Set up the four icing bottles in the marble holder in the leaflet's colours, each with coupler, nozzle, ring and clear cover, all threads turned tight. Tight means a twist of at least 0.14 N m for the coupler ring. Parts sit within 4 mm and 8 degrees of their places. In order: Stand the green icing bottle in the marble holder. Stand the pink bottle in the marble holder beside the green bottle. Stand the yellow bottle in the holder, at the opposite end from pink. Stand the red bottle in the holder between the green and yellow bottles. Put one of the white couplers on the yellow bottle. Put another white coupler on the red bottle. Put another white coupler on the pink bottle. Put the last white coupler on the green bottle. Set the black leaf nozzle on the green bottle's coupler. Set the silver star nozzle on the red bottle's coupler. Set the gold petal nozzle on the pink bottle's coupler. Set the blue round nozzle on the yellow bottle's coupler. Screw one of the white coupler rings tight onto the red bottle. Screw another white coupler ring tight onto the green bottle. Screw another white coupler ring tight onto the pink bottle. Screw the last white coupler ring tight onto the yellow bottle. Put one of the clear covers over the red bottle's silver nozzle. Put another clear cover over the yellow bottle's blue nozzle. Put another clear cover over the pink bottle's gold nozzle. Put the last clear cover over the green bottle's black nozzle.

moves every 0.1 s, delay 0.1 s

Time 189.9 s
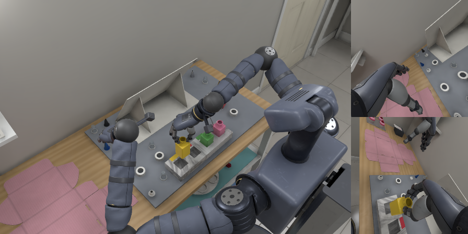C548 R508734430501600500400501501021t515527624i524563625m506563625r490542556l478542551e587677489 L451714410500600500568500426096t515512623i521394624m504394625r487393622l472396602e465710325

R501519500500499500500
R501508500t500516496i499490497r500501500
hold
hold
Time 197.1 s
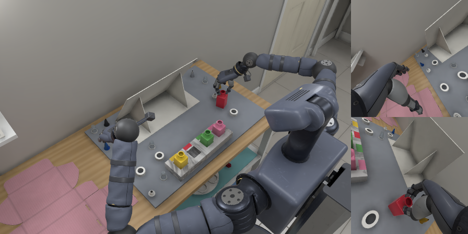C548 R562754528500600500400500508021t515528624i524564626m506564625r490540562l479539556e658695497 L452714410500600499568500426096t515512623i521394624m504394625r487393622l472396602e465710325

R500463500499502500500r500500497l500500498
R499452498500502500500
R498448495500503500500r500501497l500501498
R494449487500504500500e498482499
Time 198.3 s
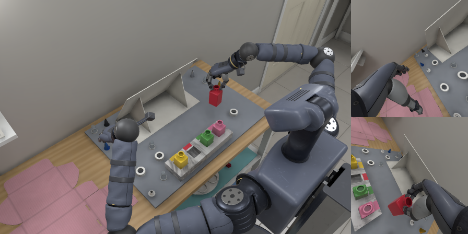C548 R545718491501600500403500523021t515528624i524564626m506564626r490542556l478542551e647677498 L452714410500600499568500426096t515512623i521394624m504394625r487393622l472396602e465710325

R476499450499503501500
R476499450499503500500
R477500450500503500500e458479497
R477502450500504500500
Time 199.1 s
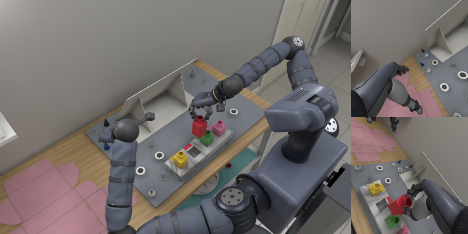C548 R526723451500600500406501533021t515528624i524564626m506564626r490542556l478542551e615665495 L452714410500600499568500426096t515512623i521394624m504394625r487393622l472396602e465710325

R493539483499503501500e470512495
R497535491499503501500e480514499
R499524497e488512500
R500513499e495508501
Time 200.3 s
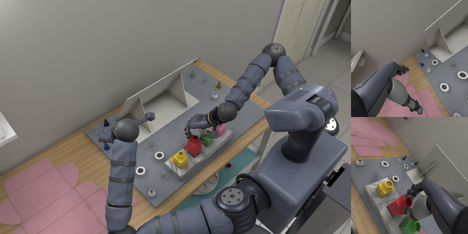C548 R523744444498600504407497536021t515528624i524564626m506564626r490542556l478542551e597673492 L452714410500600500568500426096t515512623i521394624m504394625r487393622l472396602e465710325

R500515500501500501500
R500514500
R501512500
R500508500
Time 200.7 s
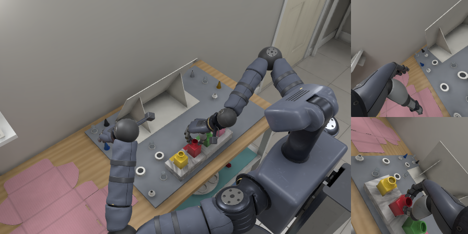C548 R523750444498600505407496536021t515528624i524564626m506564626r490542556l478542551e596676493 L452714410500600500568500426096t515512623i521394624m504394625r487393622l472396602e465710325

R500504499
hold
hold
hold
Lr500502500
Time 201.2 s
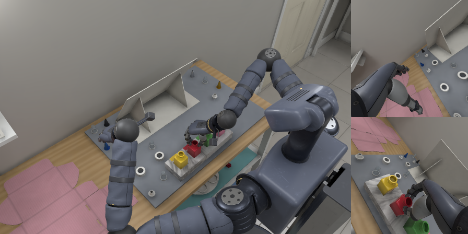C548 R523752444497600505407496536021t515528624i524564626m506564626r490542556l478542551e595678493 L452714410500600500568500426096t515512623i521394624m504394625r487393622l472396602e465710325

Li501500500m501500500r500520501l501508504
Li502500500r501551487l503537506
Li502500500m502500500r502561457l507560486
Lr502539448l506551460
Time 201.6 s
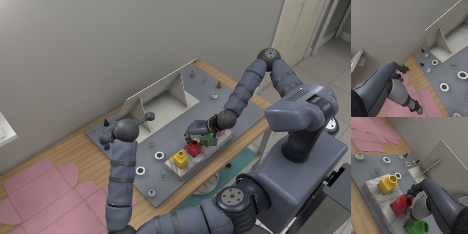C548 R523752444497600505407496536021t515528624i524564626m506564626r490542556l478542551e595678493 L452714410500600500568500426096t515512623i523395624m505394625r489448604l472439606e465710325

Lr502513465l507523456
Lr501500486l501503473
Lr500500495l500500490
Rt502513497i499492498m499493497r500501500 Lt500496501i500507501m500504500l500500496
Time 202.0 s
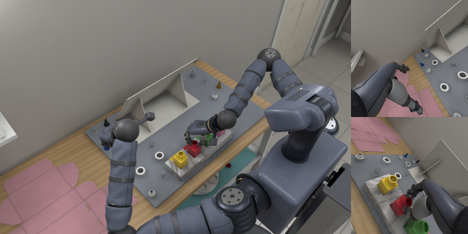C548 R523752444497600505407496536021t515528624i524564626m506564626r490542556l478542551e595678493 L452714410500600499568500426096t515512623i523394624m506394625r490460567l479461561e465710325

Rt501504499i500497499m500497499r500501500 L503504498500502500500t500488501i500515501m500512500
Rt500499500i500501500m500501500r500499500 L507511496500505500500t500489501i501514500m500512500
Rt500498500i500502500m500502500r500499500 L512521493500510500500t500488500i501511500m500512500
R500499500t500497500i500503500m500504500 L518529490500515500500t500488500i500512500m500512500
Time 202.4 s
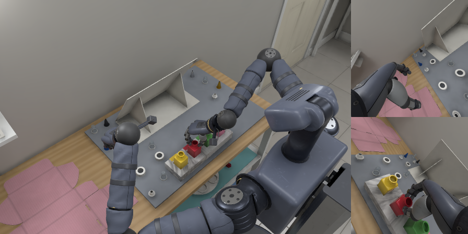C548 R523752444498600505407496536024t515526624i524566626m506565626r490542556l478542551e595678493 L454717409500600499563500423078t515501624i524410625m506406625r490460566l479461560e466710323

R500495500t500496500i500504500m500504500 L522536487500518500500t500487500i500513500m500512500
R501487501t500493500i500508500m500509500r500500503l501498503e504488498 L525541485501520500500t500488500i500512500m500512500
R505478506500502500500t500495500r500499503l501497505 L527543485501520500500t500489500i500512500m500512500
R510472512499505499500r500499507l500499503 L527543485500519499500t500490500i500505500m500512500
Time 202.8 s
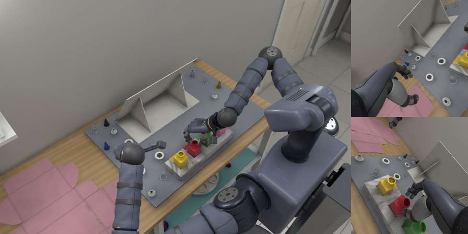C548 R523748444498600505407496536036t515521624i524573626m506572626r490542558l478541553e596676493 L464734404499600500539500408047t515485624i524426625m506421625r490460566l479461560e472710307

R518474522499505499500m500501500r500499505l501498503 L526544486500518499500t500491500i500504500m500505500
R524480531499504500500r500500504l501498503 L524544488500518500500t500497500m500504500
R527485535499504500500r500500502l501499503e550495509 L520540490500518500500i500501500m500501500
R528487535499504499500r500500502 L515535492500518500500t500494499i499504499m500505499r500499499l500499499
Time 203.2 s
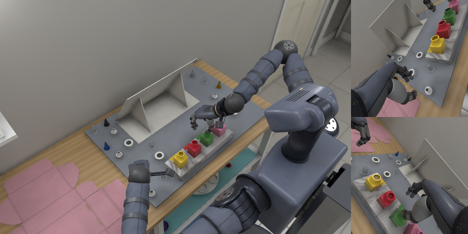C548 R531738455498600504410497543041t515519624i524575626m506575626r490540564l479538557e610671496 L475753398500600499512499401031t515477625i524431625m506430625r490460566l479461560e479703295

R528488535500504499500r500500502 L508525494501515500500t500498500i500501500m500501500r500499500l500499500
R527489535500505500500l500500501 L503515497501511499500t500493499i500503500m500503499r500500499l500500499
R528489535499505500500 L501506499t500501500i500498500m500499500r500500501l500500501
R528489535499504499500l500501501e547506495
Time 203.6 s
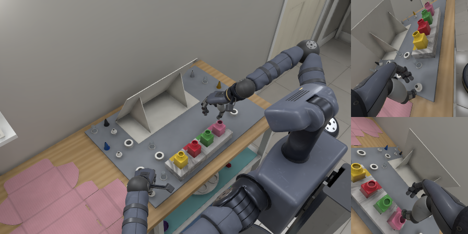C548 R543732471499600503413497549041t515519624i524575626m506575626r490540566l479538559e633672498 L478763396500600500492501400023t515472624i524434625m506433625r490460566l479461559e480702294

R528489535500505499500e543506493 L501500500i500498500
R528489535500505500500e540510491 L500500500
R527489535500505500500
R528490536499505499500
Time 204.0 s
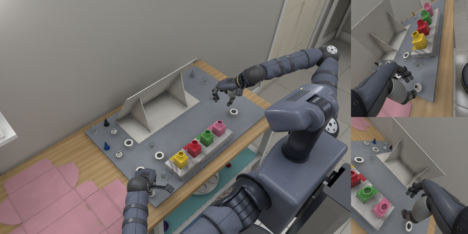C548 R557727488499600502417498556041t515519624i524575626m506575626r490540566l479539559e657677495 L478763396501600500492500400028t515474624i524431625m506432625r490460567l478461560e480702294

R528489536499504499500
R528489535500504500500
R528489535500505500500
R527489535499505499500
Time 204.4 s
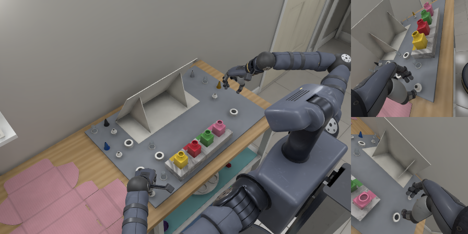C548 R568723502499600501421499561041t515519624i524575626m506575626r490540566l479539559e667682491 L478763396501600500492500400028t515474624i524432625m506432625r490460567l478461560e480702294

R525490533499505499500
R523491529500504500500
R517493521500503500500
R511496513
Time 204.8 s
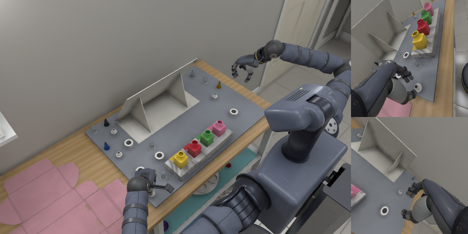C548 R579718517500600499425500566041t515519624i524575626m506575626r490540566l479539559e675687487 L478763396500600500492500400028t515474624i524432625m506432625r490460567l478461560e480702294

R505498506
R501499502
hold
hold
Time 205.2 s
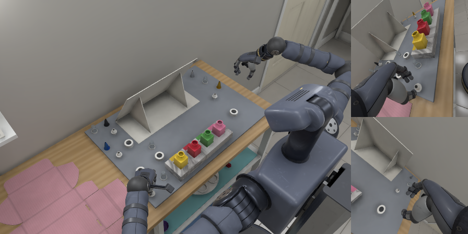C548 R580718518500600500425500566041t515519624i524575626m506575626r490540566l479539559e676688487 L478763396500600500492500400028t515474624i524432625m506432625r490460567l478461560e480702294

L500504500t500499500i500502500m500501500
L501509500499501501500t500494499m500502500r500500499l500500499
L501514500t500499500m500501500
L500516500500500500500t500493498i500503499m500503499r500500499
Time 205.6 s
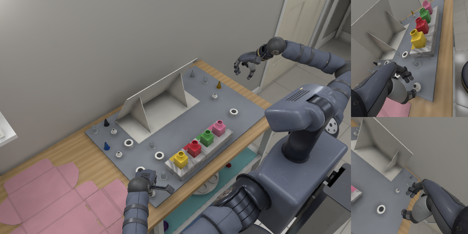C548 R580718518500600500425500566041t515519624i524575626m506575626r490540566l479539559e676688487 L478767396500600499491499400023t515471624i524433625m506433625r490460566l478461559e479704294

L500514500t500502500i500499500m500499500
L500510500t500496500i500502500m500502500r500500499
L500505500t501491498i499505499m500505499r500500497l501500497
Lt501487497i499507499m500507498
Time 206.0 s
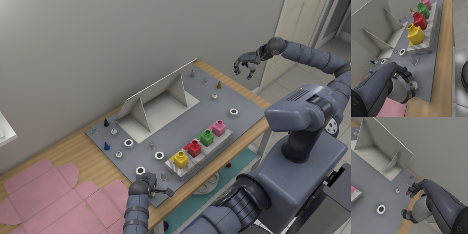C548 R580718518500600500425500566041t515519624i524575626m506575626r490540566l479539559e676688487 L478771396500600500491500400015t516466623i523436625m506436624r490460564l478461558e479706295

Lt499507502i500497501m500497501r500500502l500500501
Lt499512503i501495501r500500502l500500502
Lt499512502i501495501r500500502
Lt500496500i500504500m500504500r500500501l500500501
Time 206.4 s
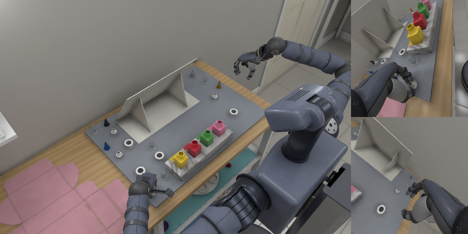C548 R580718518500600500425500566041t515519624i524575626m506575626r490540566l479539559e676688487 L478771396500600500491500400023t515472625i524434625m506434625r490460565l479461559e479706295

Lm500505500
Li500506500m500505500
Lt500495500i500505500m500505500
Lt500496500i500505500m500505500
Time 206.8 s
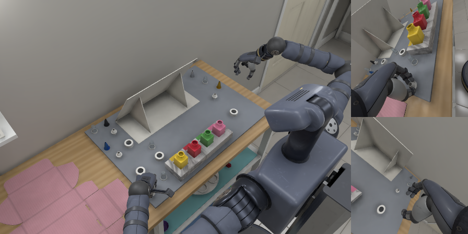C548 R580718518500600500425500566041t515519624i524575626m506575626r490540566l479539559e676688487 L478771396500600500491500400012t515466624i524440626m506440625r490460566l478461560e479706295

Lt500501500i500506500m500505500
Lt500496499i500502499m500501499
L500501499t501490497i499503498m500503498r500500498l501500498
Lt502483494i499504497m500504497r500500497
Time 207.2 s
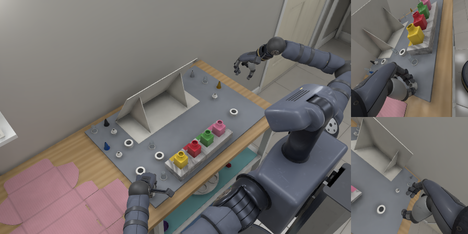C548 R580718518500600500425500566041t515519624i524575626m506575626r490540566l479539559e676688487 L478771396500600500491500400010t515467625i524443626m506442625r490460566l478461559e479706295

Lt502485495i499506498m500506497r500500497l501500497
L501499500m500508497r500500497
L500493500t501488496i498507498m499509496r500500497l501500498
L501484501500501500500r500500497l500500498
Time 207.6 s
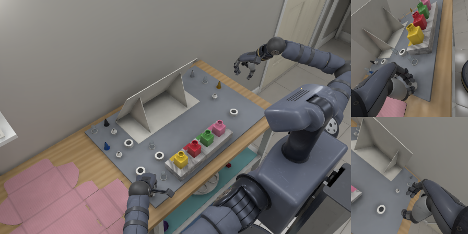C548 R580718518500600500425500566041t515519624i524575626m506575626r490540566l479539559e676688487 L478771396500600500491500400007t515464624i524442625m507441626r490460562l479461556e479706295

L504472505500505500500r500500497l500500498
L509463510500508500500
L517461519500510500500m500507497r500499497l500499498
L525464527500510500500e485529532
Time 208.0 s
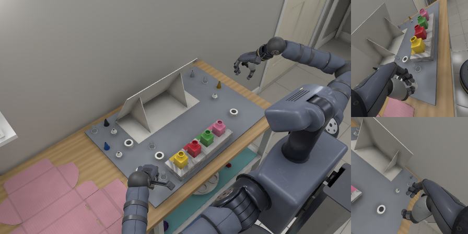C548 R580718518500600500425500566041t515519624i524575626m506575626r490540566l479539559e676688487 L481758399499600500483500401007t515464624i523442625m506441625r490460559l479460554e478706296

L530469532500509499500
L532473535500508499500r499499499l500499498
L534476536500508500500
L534479536500508500500
